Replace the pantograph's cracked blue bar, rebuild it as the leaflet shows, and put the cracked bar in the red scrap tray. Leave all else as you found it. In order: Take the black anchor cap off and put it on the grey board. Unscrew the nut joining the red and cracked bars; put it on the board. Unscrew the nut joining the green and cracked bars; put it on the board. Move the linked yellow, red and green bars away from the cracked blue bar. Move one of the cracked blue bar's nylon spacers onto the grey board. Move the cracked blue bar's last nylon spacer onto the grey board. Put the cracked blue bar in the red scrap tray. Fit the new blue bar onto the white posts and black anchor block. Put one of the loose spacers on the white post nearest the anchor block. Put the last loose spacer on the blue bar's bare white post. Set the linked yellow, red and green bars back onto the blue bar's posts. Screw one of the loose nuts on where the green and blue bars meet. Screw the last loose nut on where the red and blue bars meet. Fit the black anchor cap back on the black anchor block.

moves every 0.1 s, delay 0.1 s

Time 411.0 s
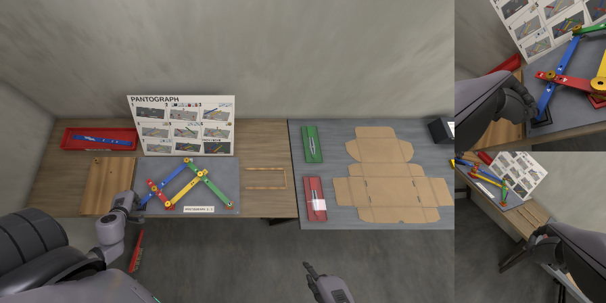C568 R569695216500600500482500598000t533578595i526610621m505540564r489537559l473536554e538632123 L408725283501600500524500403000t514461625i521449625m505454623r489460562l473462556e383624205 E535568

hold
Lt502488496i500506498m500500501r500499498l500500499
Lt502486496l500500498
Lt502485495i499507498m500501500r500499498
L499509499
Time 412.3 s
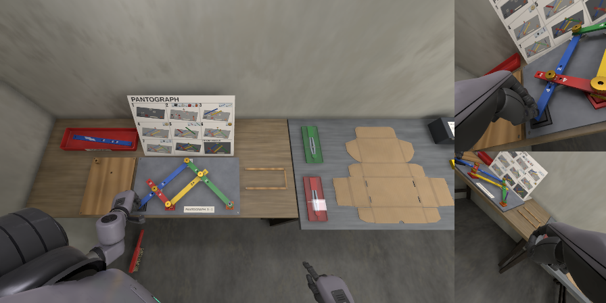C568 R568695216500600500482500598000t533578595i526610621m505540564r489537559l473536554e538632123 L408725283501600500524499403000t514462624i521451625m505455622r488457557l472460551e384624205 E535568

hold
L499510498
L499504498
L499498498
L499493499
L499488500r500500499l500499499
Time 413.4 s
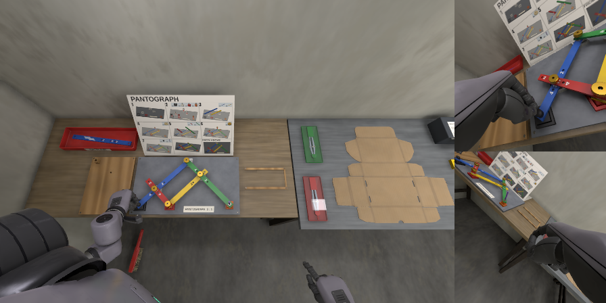C568 R569694216500600500482500598000t533578595i526610621m505540564r489537559l473536554e538632123 L407720282501600500524499403000t515458624i521449625m505452624r488457556l472459551e381620205 E535568

L500501500
L499505502t501495499i500504499m500501500r500499498l500499499
L498509504t501497499i500502499m500499500r500500501l500501501
L498510504t501497499i500502499r500501503l500501502
L499508502t500497499i500501499m500499500r500502504l500502504
L500507500r500501504l500501504
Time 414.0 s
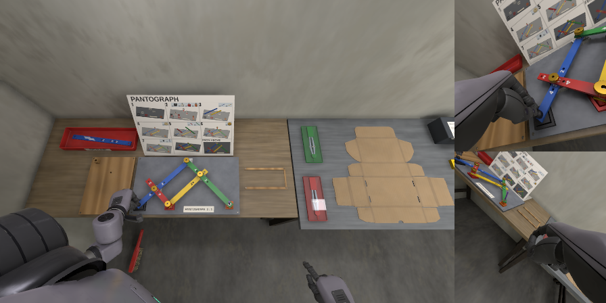C568 R569694216500600500482500598000t533578595i526610621m505540564r489537559l473536554e538632123 L407723284501600500524500403000t514460624i521451625m505451624r488458557l472460552e382623206 E535568

L500506499r500501503l500501503
L500506500
L499508499t501492497i500501499m500502499r500501502
L499510499t502488495i500503498m500504498r500500499l500500499
L499511499t502486495i500504498m500505498r500499498l500499498
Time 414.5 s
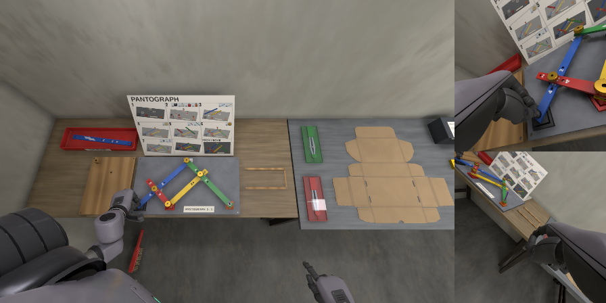C568 R569694216500600500482500598000t533578595i526610621m505540564r489537559l473536554e538632123 L407724284501600500524499403000t514460624i521451625m505451624r489459561l473461555e382623206 E535568

L499511500t502486494r500500497
Lt502486495i500504498r500499497l500499498
L499511500i500504498l500499498
Lr500499498
L499510500501499501500t502484494i500505497m500504498r500499498l500500499
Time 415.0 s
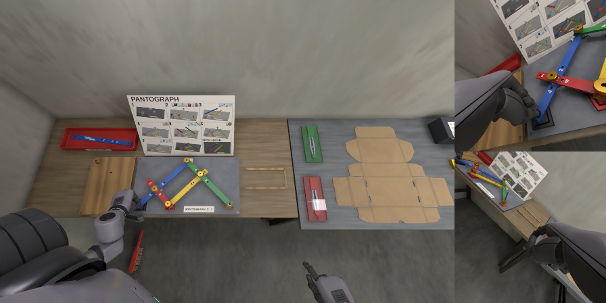C568 R569695216500600500482500598000t533578595i526610621m505540564r489537559l473536554e538632123 L407724284501600499524499403000t514460623i520452625m505453623r488458557l472460552e382623206 E535568

L499507500t503483494i500506497l500500499
L499503499t503482495i500504499
L500499498t503488496i500501498m500500499r500501502l500501501
L502497497t502494499i500498500m500497501r500501505l500501504
Lt501504500i501494499m500491501r500502509l501502508
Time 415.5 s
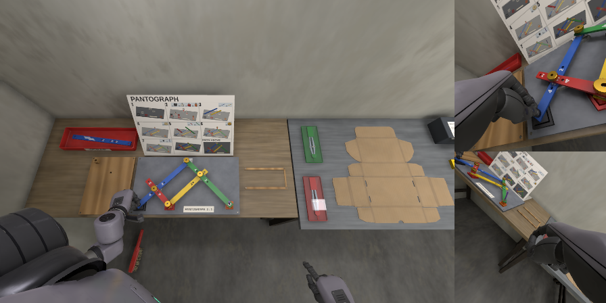C568 R569694216500600500482500598000t533578595i526610621m505540564r489537559l473536554e538632123 L407724283501600499525499403000t515458624i521449626m505451624r488458557l472460552e382623206 E535568

Lt500509501i501491500m500489501r500502508
Lt500512501i501489500m500487501r500501505
Lt500513501i501488501m500488501
L500500499t500510500i501490500m500490500
hold
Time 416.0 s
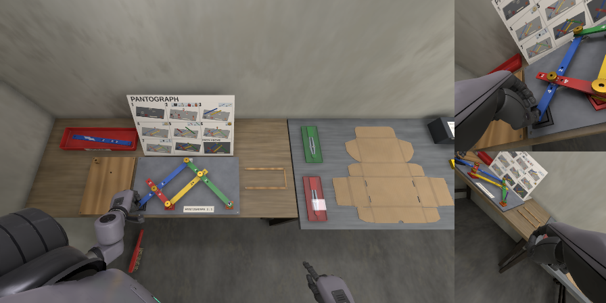C568 R569694216500600500482500598000t533578595i526610621m505540564r489537559l473536554e538632123 L407723283500600500525500403022t515471625i522435626m505435625r489460566l473462559e383623205 E535568

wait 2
Lt500501500
hold
L500504500
L500508500
L500509500
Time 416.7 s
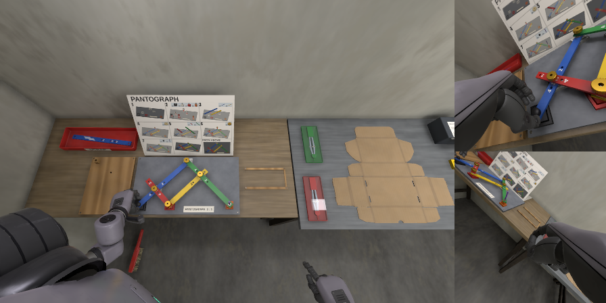C568 R569694216500600500482500598000t533578595i526610621m505540564r489537559l473536554e538632123 L407724283500600500525500403030t515475624i523430625m505430625r489460566l473462559e383623205 E535568

L500507500
L500505501
hold
hold
Lt500498500i500501500m500501500
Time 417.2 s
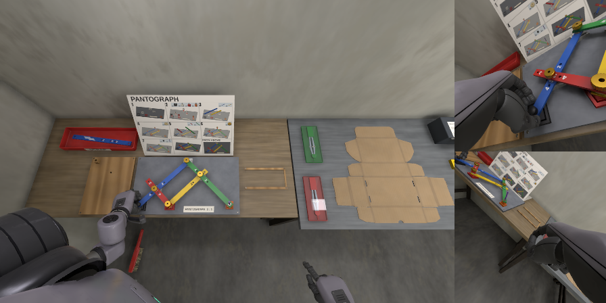C568 R569694216500600500482500598000t533578595i526610621m505540564r489537559l473536554e538632123 L407727283501600500525500403030t515475624i523430625m505430625r489460566l473462559e384625206 E535568

Lt500495500i500504500m500504500
Lt500495500
Lt500495500i500504500m500504500
Lt500496500i500504500m500504500
Lt500496500i500504500m500504500
Lt500501500i500505500m500505500
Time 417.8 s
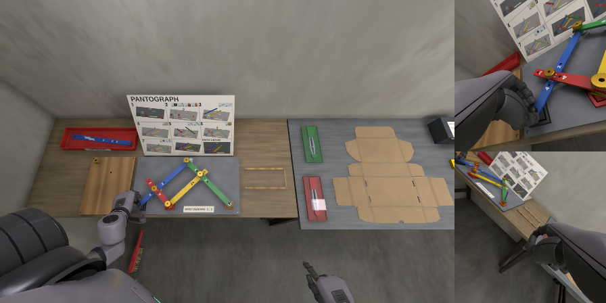C568 R569694216500600500482500598000t533578595i526610621m505540564r489537559l473536554e538632123 L407727283501600500525500403018t515469625i522437625m505437625r489460566l473462559e384625206 E535568

L500500500i500505500m500505500
Li500505500m500505500
Li500505500m500505500
Li500505500m500502500
Lt500497500i500501500
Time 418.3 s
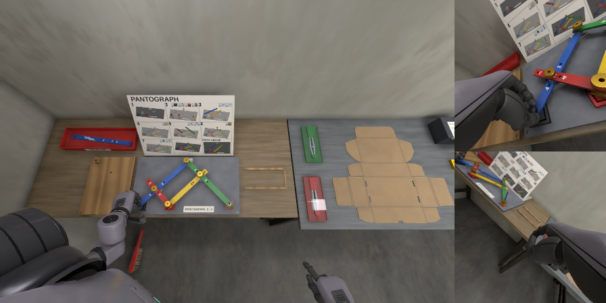C568 R569694216500600500482500598000t533578595i526610621m505540564r489537559l473536554e538632123 L407727283500600500525500403014t515471625i521443626m505442626r489460566l473462559e384625206 E535568

Lt501490498i500503499m500503498r500500499l500500499
Lt501484496i500505498m500506497r500500497l500500497
Lt501487496i500506497
Lt501487496i499508497m500507497r500500497l500500498
Lr500500497l500500498
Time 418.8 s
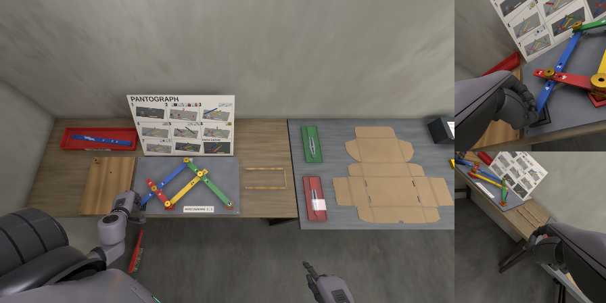C568 R569694216500600500482500598000t533578595i526610621m505540564r489537559l473536554e538632123 L407727283500600500525500403010t515468624i521443625m505443625r489460563l473462556e384625206 E535568

Lm500508497l500500498
Lr500500497l500500498
hold
Lt501486496r500499497l500499498
Ll500499498
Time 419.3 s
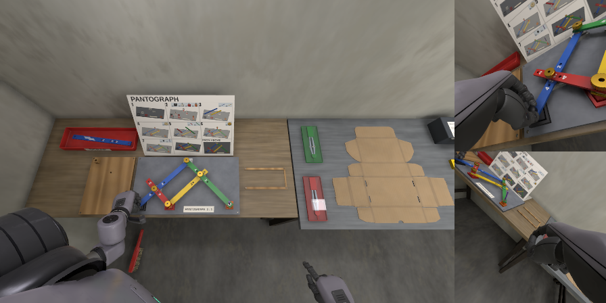C568 R569694216500600500482500598000t533578595i526610621m505540564r489537559l473536554e538632123 L407727283500600500525500403010t515468624i521444625m505444625r489460559l473462554e384625206 E535568

L500499500t501485496r500499498l500499498
L500498500r500499499
L500497500t501485495i499508497r500499499l500499499
Lt501484495m500508496r500499499
Lr500499499l500499499
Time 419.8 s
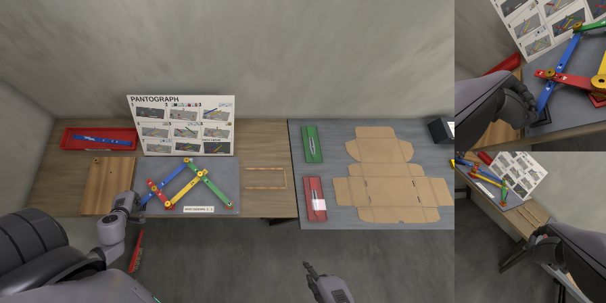C568 R569694216500600500482500598000t533578595i526610621m505540564r489537559l473536554e538632123 L407726283501600500525500403009t515468624i521444625m505443625r488458556l472460551e384624206 E535568

hold
Li499509497
Lt501483495m500509496
L500499500t501483494
L500497500
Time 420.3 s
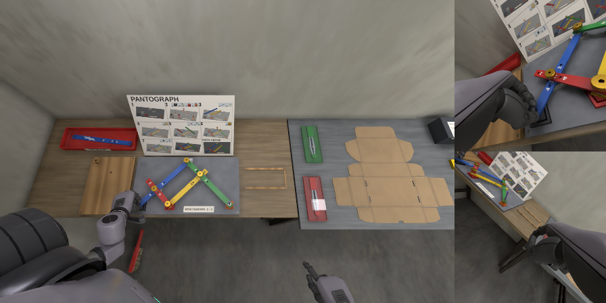C568 R569694216500600500482500598000t533578595i526610621m505540564r489537559l473536554e538632123 L407726283500600500525500403009t515468624i521444625m505444625r488457556l472460551e384624206 E535568

L500494500
L500493500
L500493500
L500494500
L500495500
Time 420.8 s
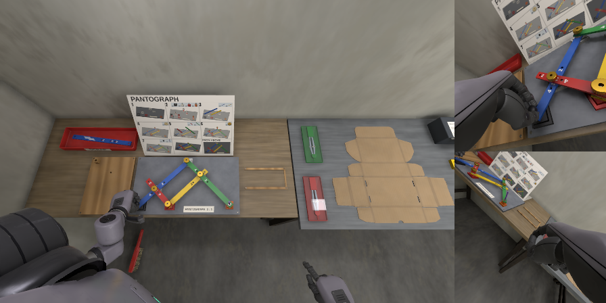C568 R569694216500600500482500598000t533578595i526610621m505540564r489537559l473536554e538632123 L407723283501600500525500403009t515468624i521444625m505444625r488457556l472460551e383623205 E535568

hold
hold
L500500500
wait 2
L500502500
L500505500500501501500
L500506500
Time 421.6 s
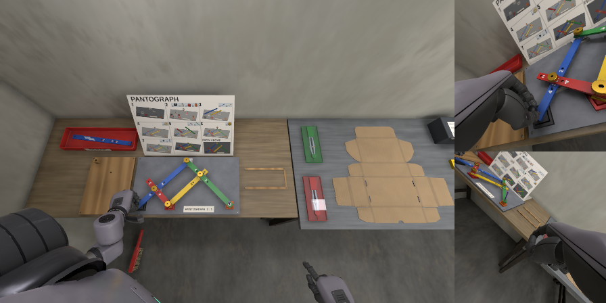C568 R569694216500600500482500598000t533578595i526610621m505540564r489537559l473536554e538632123 L407723283500600500525500403009t515468624i521444625m505444625r488457556l472460551e382622205 E535568

L500506500
L500505500
L500506500
L500506500
L500506500
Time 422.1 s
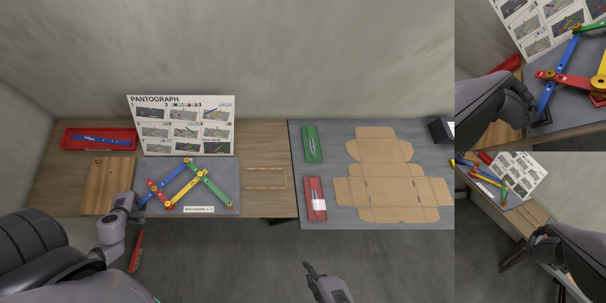C568 R569694216500600500482500598000t533578595i526610621m505540564r489537559l473536554e538632123 L407726283500600500524500403009t515468624i521444625m505444625r488457556l472460551e384624205 E535568

hold
hold
hold
Lt500491498i500505498m500505498
Lt499500500i500501500m500501500
Lt500501500i500499500m500499500
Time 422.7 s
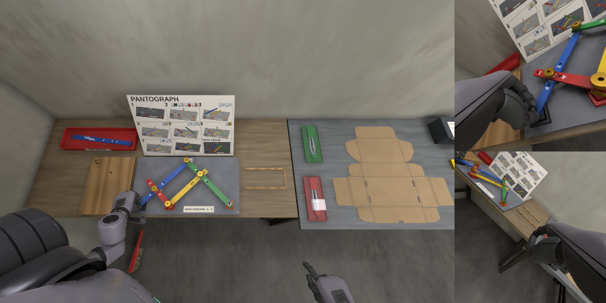C568 R569694216500600500482500598000t533578595i526610621m505540564r489537559l473536554e538632123 L407727283500600500524500403010t515468624i521444625m505443625r488457556l472460551e384625206 E535568

hold
Lt500500499i500499500m500499500
Li500499500m500499500
Lt500504500i501494500m500495500r500500501
Lt500507500i501489499m500490499r500502505l500501504
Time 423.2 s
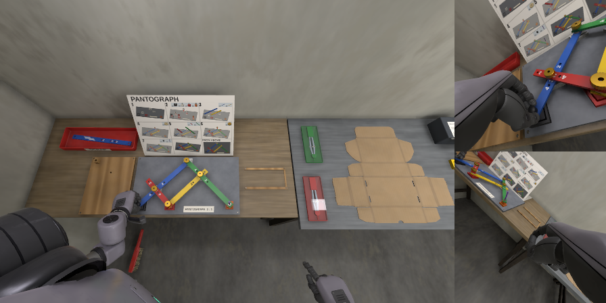C568 R569694216500600500482500598000t533578595i526610621m505540564r489537559l473536554e538632123 L407727283500600500524500403014t515470624i521442626m505441626r488457556l472460551e384625206 E535568

Lt500505500i501491499m500492499r500503506l501503505
Lt500501500i500496500m500496500r500502507l501502506
L500498500t500498500r500501505l500501505
L500494500t500497500m500501500r500500504
L499491501i500501500l500500502
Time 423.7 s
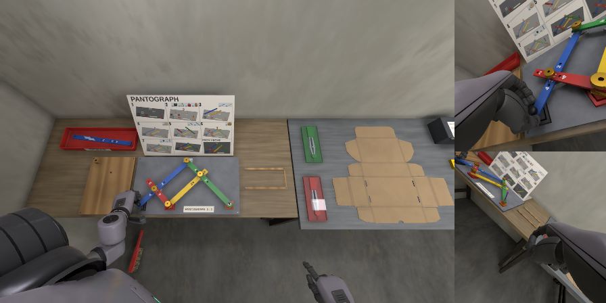C568 R569694216500600500482500598000t533578595i526610621m505540564r489537559l473536554e538632123 L407727283500600500524500403027t515475624i522433625m505433625r489460564l473462557e384625206 E535568

L497491503
L497493504t500498500i500503500m500503500
L498495502t500496500i500505500m500505500
Li500505500
Lt500496500i500505500m500505500
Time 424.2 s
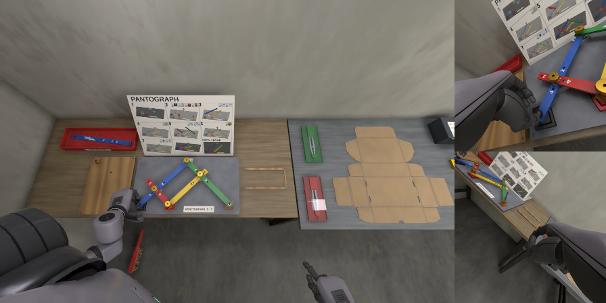C568 R569694216500600500482500598000t533578595i526610621m505540564r489537559l473536554e538632123 L406723284500600500524500403019t515471624i522437625m505437625r489460566l473462559e381622206 E535568

Lt500497500i500505500m500505500
Lt500497500i500505500m500505500
Lt500497500i499505500m500505500
Lt500496500i499506500m500505500
Lt500496500i499506500m500505500
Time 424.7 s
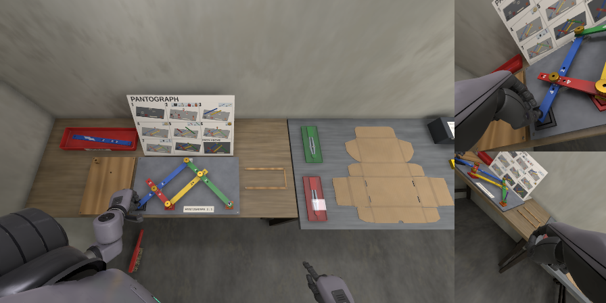C568 R569694216500600500482500598000t533578595i526610621m505540564r489537559l473536554e538632123 L406723284500600500524500403007t515466624i521444626m505444625r489460566l473462559e382622206 E535568

Lt500496500m500504500
Lt500496500m500503500
L500501500t500496500
L500503500t500496500
L500505500t500499499i500502499
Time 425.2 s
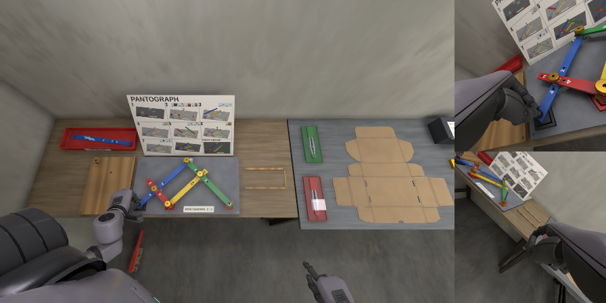C568 R569694216500600500482500598000t533578595i526610621m505540564r489537559l473536554e538632123 L406723284500600500524500403000t515461624i521449626m505449625r489460566l473462559e382622206 E535568

L500506500t501494498i500504498m500503498r500500499l500500499
L500506500t502489496i499507497m500505497r500500497l500500497
L500507500t502486495i499507497m500506497
L499509500t502486495r500500497l500500498
L499510500r500500497l500500498
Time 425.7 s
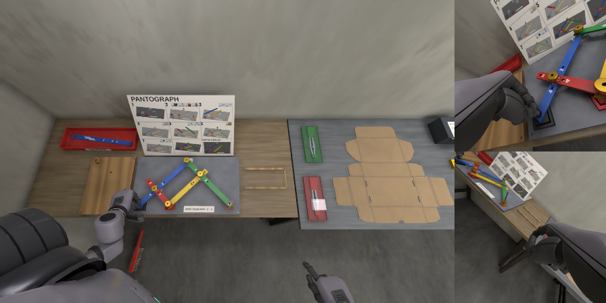C568 R569694216500600500482500598000t533578595i526610621m505540564r489537559l473536554e538632123 L407724284500600500524500403000t515459624i521450625m505452624r489460563l473462557e382623206 E535568

L499511501l500500498
Lr500500497l500500498
Lr500499497l500499498
Ll500499498
Lr500499498l500499498
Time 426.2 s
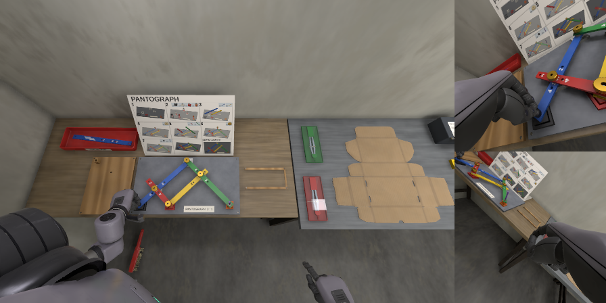C568 R569695216500600500482500598000t533578595i526610621m505540564r489537559l473536554e538632123 L407724283500600499523499403000t514459623i521450625m505452624r488459559l473462554e383623206 E535568

L499508501t502485495i499508497m500505497r500499498l500499498
L499505501
L500501500t502487495i499507497m500504497r500499500
L501498498t502495498i500500499m500497500r500501504l500501503
L502497497t501501500i500496500m500494501r500502508l500501506
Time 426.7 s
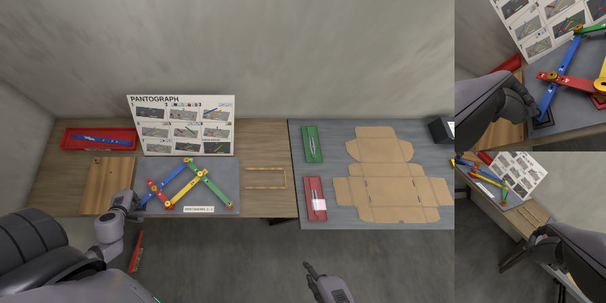C568 R569694216500600500482500598000t533578595i526610621m505540564r489537559l473536554e538632123 L407724283500600500524500403000t515458623i521449625m505451624r488458557l473461552e382623206 E535568

Lt500508501i501492500m500490501r500502508l500501506
Lt500511501i501490500m500488501r500501506l500501505
Lt500513501i501488500m500488501
Lt500510500i501490500m500490500
Lm500494500
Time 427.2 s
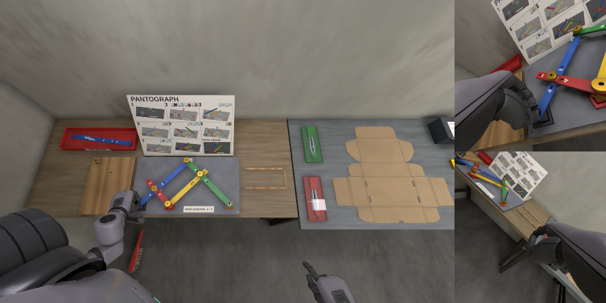C568 R569694216500600500482500598000t533578595i526610621m505540564r489537559l473536554e538632123 L407723283500600500524500403019t515470624i522436625m505436625r489460566l473463559e383623205 E535568

Lt500503500
hold
L500503500
L501507500
L501510500
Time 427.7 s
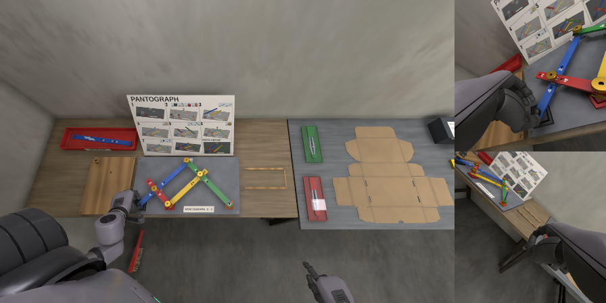C568 R569694216500600500482500598000t533578595i526610621m505540564r489537559l473536554e538632123 L407724283500600500524500403028t515475624i522432625m505432625r489460566l473463559e383623205 E535568

L500509500
L500506500
hold
L500501500
hold
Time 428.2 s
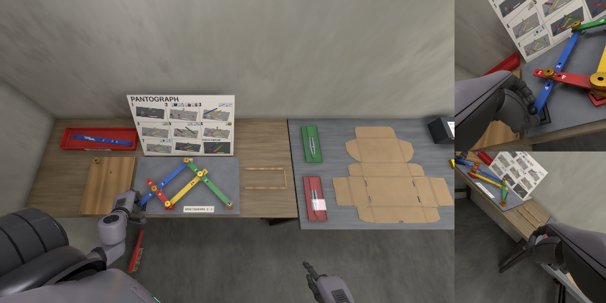C568 R569694216500600500482500598000t533578595i526610621m505540564r489537559l473536554e538632123 L407727283500600500524500403028t515475624i522432625m505432625r489460566l473463559e385625206 E535568

Lt500496500i500503500m500503500
Lt500494500i500504500m500505500
Lt500494500i500504500
Lt500495500i500504500m500505500
Lt500501500i500504500m500505500
Lt500501500i500504500m500505500
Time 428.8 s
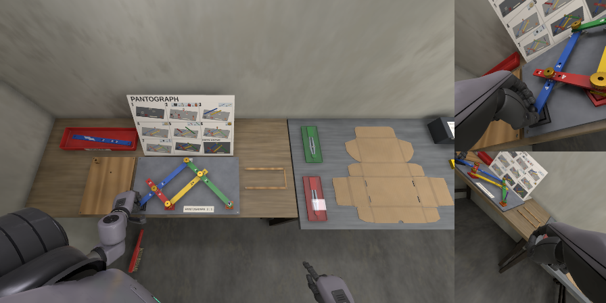C568 R569694216500600500482500598000t533578595i526610621m505540564r489537559l473536554e538632123 L407727283500600500524500403017t515469625i522437625m505438625r489460566l473463559e385625206 E535568

Li500505500m500505500
Li500505500m500505500
Li500505500m500500499
Li500505500
Lt500494499i500501499m500503499
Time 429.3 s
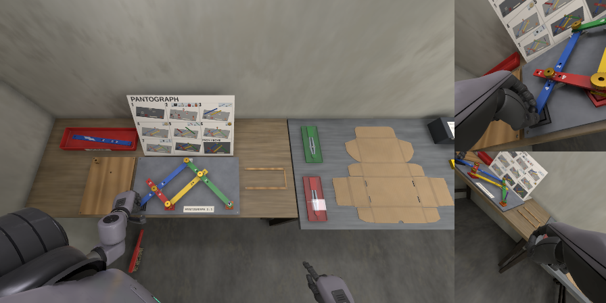C568 R569694216500600500482500598000t533578595i526610621m505540564r489537559l473536554e538632123 L407727283500600500524500403014t515471625i521443626m505442625r489460566l473463559e385625206 E535568

Lt501488497i500504498m500507499r500499498l500500499
Lt501488497r500500497l500500497
Lt501488496i500505498m500506497r500500497
Lt501487496i500506498m500507497r500500497l500500498
Lr500500497l500500498
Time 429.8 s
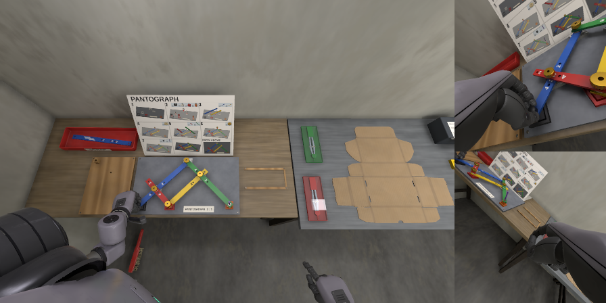C568 R569694216500600500482500598000t533578595i526610621m505540564r489537559l473536554e538632123 L407727283500600500524500403010t515469624i521444625m505443626r489460563l473463556e385625206 E535568

Lm500507497r500500497l500500498
Lt501487496r500500497l500500498
Lm500507496r500499497l500499498
Lt501486496m500508496r500499497l500499498
Li499506498l500499498
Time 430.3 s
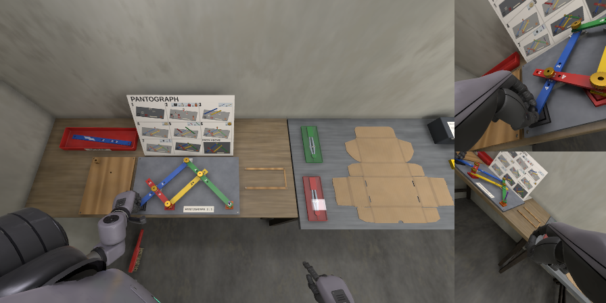C568 R569694216500600500482500598000t533578595i526610621m505540564r489537559l473536554e538632123 L407727283500600500524500403010t515468624i521444625m505444625r488459558l473462553e385625206 E535568

Lr500499498
L500499500t501485495i499507497l500499499
L500498500r500498499
L500497500m500509496l500499499
hold
Lt501484495m500510495
Li499508497
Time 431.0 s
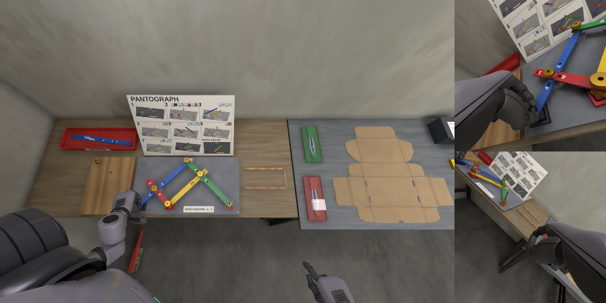C568 R569694216500600500482500598000t533578595i526610621m505540564r489537559l473536554e538632123 L407727283500600500524500403009t515468624i521444625m505444625r488457556l472460551e384625206 E535568

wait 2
L500500500
L500502500t501488496i500506498m500507496
Lt500496499i500502499m500503499
Lt500501500i500499500m500499500
hold
Li500499500m500499500
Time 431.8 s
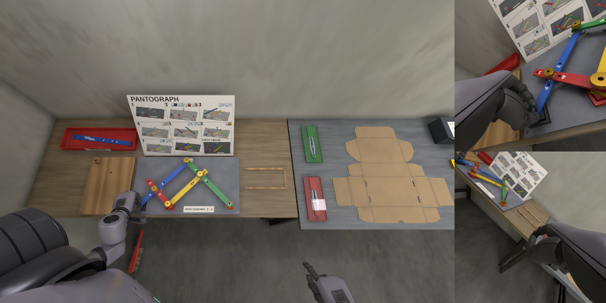C568 R569694216500600500482500598000t533578595i526610621m505540564r489537559l473536554e538632123 L408727283500600500524500403013t515470624i521442625m505442626r488457556l472460551e385625206 E535568

Lt500501500i500499500m500499500
Lt500503500i500497500m500497500
Lt500507500i501491500m500491500r500501503l500501502
Lt500505500m500491500r500503506l500501504
Lt500502500m500494500r500503507l500501504
Lt500498500r500502506l500501505
Lr500500504l500501504
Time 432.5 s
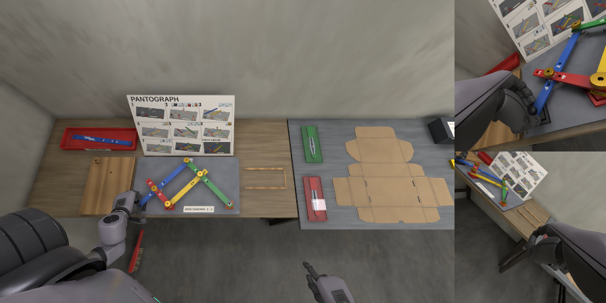C568 R569694216500600500482500598000t533578595i526610621m505540564r489537559l473536554e538632123 L408727283500600500524500403028t515476624i522433625m505433625r489460561l473461554e385625206 E535568

Lr500500503l500501504
hold
hold
L500492500
L500483500t500502500i500498500m500498500
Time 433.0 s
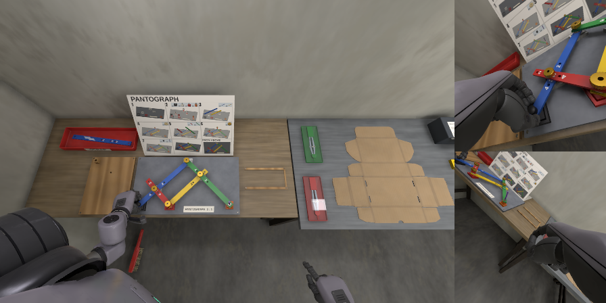C568 R569694216500600500482500598000t533578595i526610621m505540564r489537559l473536554e538632123 L408727283500600500524500403026t515474624i522433625m505432625r489460566l473463559e385625206 E535568

L499472500t500505500i501494500m500495500
L499467499500499500500t500509500i501491500m500492500
L500467495500494500500t500510500i501490500m500490500
L501472490500487500500t500511500i501489500m500489500
L501479481500476500500t500511500i501489500m500489500
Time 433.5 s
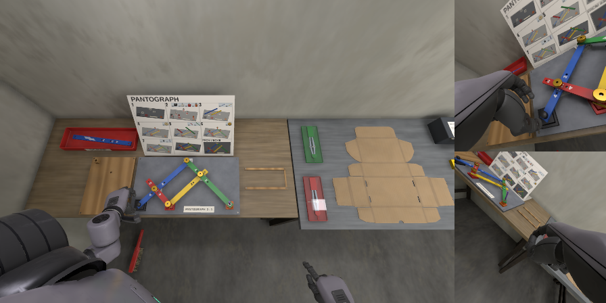C568 R569694216500600500482500598000t533578595i526610621m505540564r489537559l473536554e538632123 L407712281500600500529500404046t515483624i523422625m505422626r489460566l473463560e379617203 E535568

L500485474500467500500t500512500i501489500m500489500
L501486470500462500500t500512500i501489500m500489500
L501487471500463500500t500511500i501490500m500489500
L501490477500469500500t500511500i501490501m500489500
L500493483500478500500t500510499i501493501m500489500
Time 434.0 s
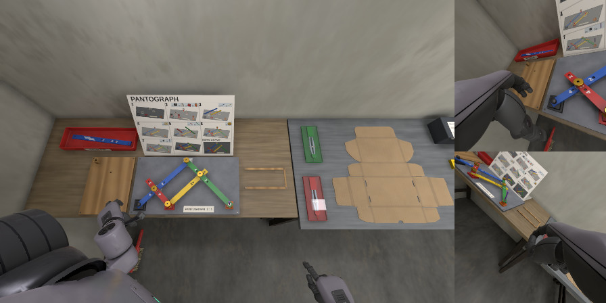C568 R569694216500600500482500598000t533578595i526610621m505540564r489537559l473536554e538632123 L407704267500600500580500440086t515504625i525402626m505403626r489460566l473463560e396618186 E535568

L500497492500489501500t500509498i501492498m500491499
hold
L500500500
Lm500499500
L500500500
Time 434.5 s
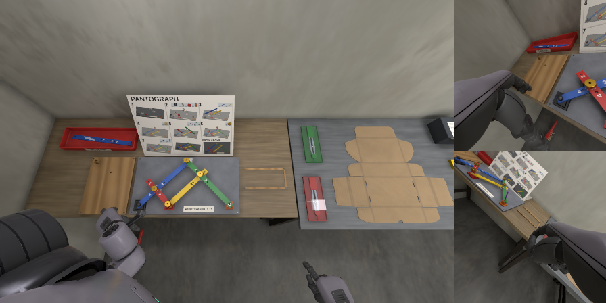C568 R569694216500600500482500598000t533578595i526610621m505540564r489537559l473536554e538632123 L407703265500600500586500448096t515512623i526398626m505394625r489460566l473463560e399619185 E535568

hold
hold
hold
hold
hold
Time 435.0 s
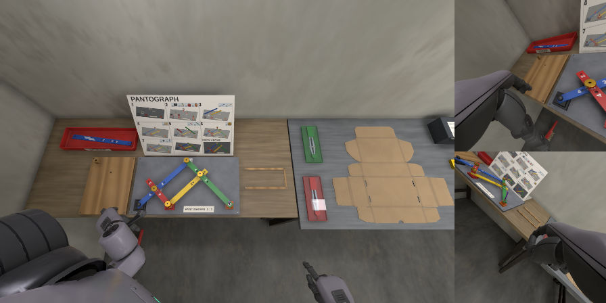C568 R569694216500600500482500598000t533578595i526610621m505540564r489537559l473536554e538632123 L407703265500600500585500448096t515513623i526398626m505393625r489460566l473463560e399619185 E535568

hold
hold
hold
hold
hold
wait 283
done
